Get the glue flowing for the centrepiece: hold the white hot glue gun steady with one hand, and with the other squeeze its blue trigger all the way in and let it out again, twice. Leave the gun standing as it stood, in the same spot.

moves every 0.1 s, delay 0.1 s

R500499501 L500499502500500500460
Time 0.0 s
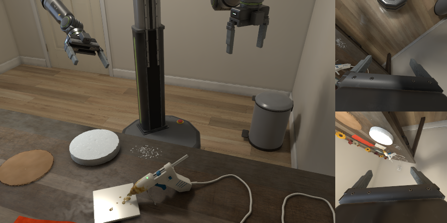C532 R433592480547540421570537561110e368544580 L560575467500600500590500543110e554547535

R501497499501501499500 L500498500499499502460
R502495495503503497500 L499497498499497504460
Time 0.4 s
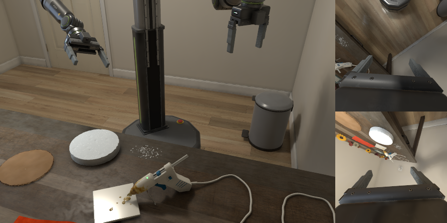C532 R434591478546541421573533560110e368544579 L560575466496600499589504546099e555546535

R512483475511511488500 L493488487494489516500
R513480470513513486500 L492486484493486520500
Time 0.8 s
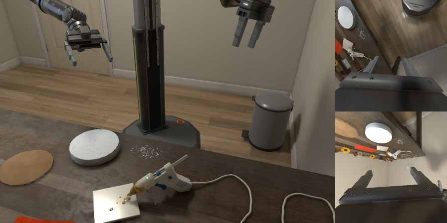C532 R439583466541546421587507549110e368547566 L556569459471595488574530560068e562544534

R514479469514515484500 L491483482493485521500
R514478469514514485500 L492483482493485522500
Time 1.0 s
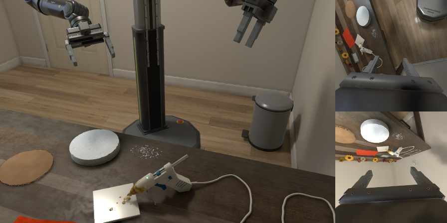C532 R442579458538550422592491539110e369549556 L554566454459589479561544565068e566542534

R514478468514514485500 L492482482493486522500
R515479468514514485500 L493482482493486521500
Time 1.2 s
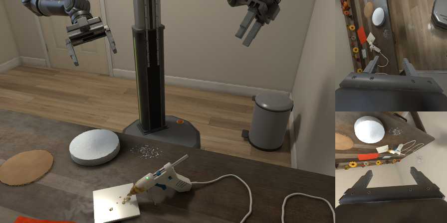C532 R446573449535555424593473524110e373550540 L552561449445577467541559569068e569543535

R515478468514514484500 L494482481493485521500
R515478469514515484500 L494482481493485521500
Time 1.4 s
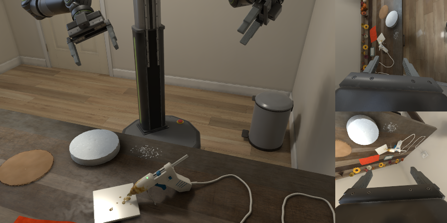C532 R449570443535558426592463514110e375551535 L551558445439569460528566570068e570543536

R515478469514515485500 L494482482493486521500
R515478469514514485500 L495481482493486521500
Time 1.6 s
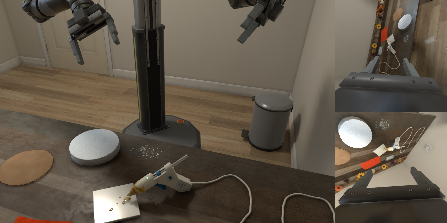C532 R452565436534562429587451498110e380551526 L549555441435556449509572569068e571545537

R515478469514514484500 L496481482493485521500
R516478469514514484500 L496481482493485521500
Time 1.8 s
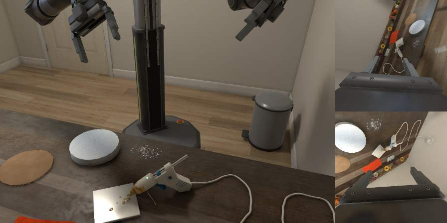C532 R456559427534566433577440479110e389551512 L548550435433539437484575564068e570548539

R516477469513514485500 L496480482493486521500
R516477469513515485465 L497480482493486521500
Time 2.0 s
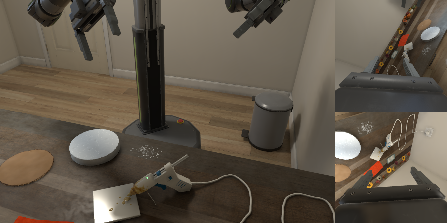C532 R459556421535568436569435468110e393550507 L547547432434529430470575559068e569549540

R515478469514515484500 L497481483493485521500
R516478470514514484500 L498481483493485521500
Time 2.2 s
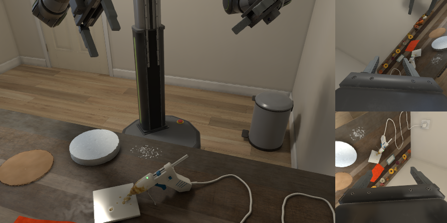C532 R462551414536571439556432454110e400548499 L547542427439515422452571551068e567551540

R516477470514514485500 L498482485493486520500
R516477469513514485500 L499484487494488517500
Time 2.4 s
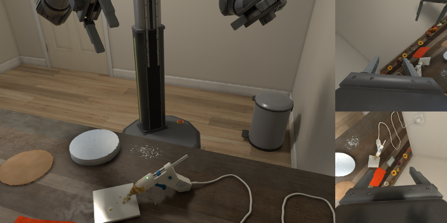C532 R466546407539573443542431441097e407545492 L546538423447501415436565541068e563552541

R516476469513515484500 L500489491496491513500
R516476469514515484500 L500491495497494509500
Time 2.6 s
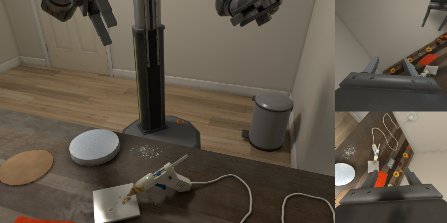C532 R469542399542574447527434430075e415540486 L546536420454492411425557533068e560553540

R515478472513513486500 L501495499498496505500
R514481476511512488500 L501497501
